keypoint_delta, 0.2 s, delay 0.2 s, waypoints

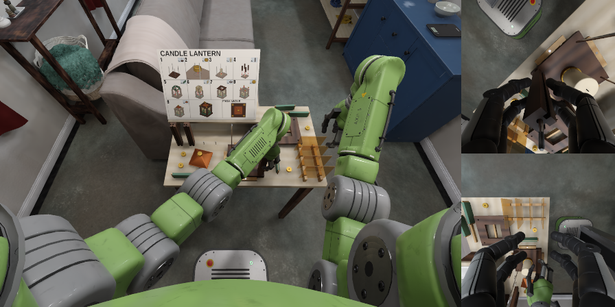R 344 570 395, 0 100 0, 2 0 -100, 40, tips 19 -28 147, 18 28 147, -18 28 147, -18 -28 147. L 135 743 392, 1 100 0, -71 0 70, 21, tips 19 19 147, 18 -18 146, -18 -19 147, -18 20 147. Base. Camera 1676, 0 87 50, 100 0 0

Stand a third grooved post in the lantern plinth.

R500500500499499495499499504i500500500m500500500r500500500 L500494500497500504503500497t500501500i500501499m500500499r500499500 B501500500
